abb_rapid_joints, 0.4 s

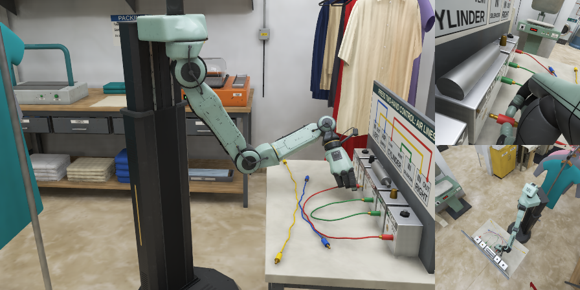R joints -54 25 89 -44 -104 105, 550 380 35, 33 20 -92, 53 -85 0, 3, tips 23 39 129, 24 68 131, 8 54 76, -14 52 67. Torso joints 575. Base. Camera 1097 -962 707, -64 69 -34, 74 67 -2
MoveAbsJ [-53.7,24.8,89.0,-44.0,-104.3,104.5], vmax, fine, tool0;
g_MoveTo 2.7;
Set_thumb [22.5,39.4,128.7];
Set_index [24.4,68.4,130.9];
Set_middle [8.0,53.9,75.9];
Set_ring [-13.7,52.0,67.4];
Set_torso [575.1];
Set_base [0.0,0.0,0.0];

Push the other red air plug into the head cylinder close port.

MoveAbsJ [-53.5,25.4,88.0,-43.8,-103.6,104.3], vmax, fine, tool0;
g_MoveTo 0.0;
Set_thumb [23.6,48.3,124.6];
Set_index [25.4,60.5,126.8];
Set_middle [8.0,53.9,75.8];
Set_ring [-13.6,52.0,67.4];
